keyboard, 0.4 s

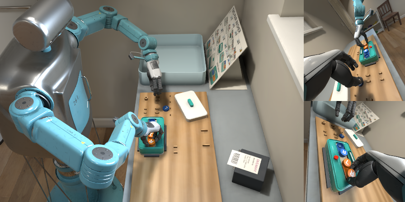R -53 986 820, 0 100 2, 80 -1 60, 24, tips 15 27 124, 24 66 125, 7 66 125. L -35 938 1082, -1 97 -24, -38 22 90, 33, tips 15 -23 125, 24 -71 125, 6 -71 125. Base. Camera 1067, -3 68 73, 100 5 0

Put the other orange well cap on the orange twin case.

R> e21 x14
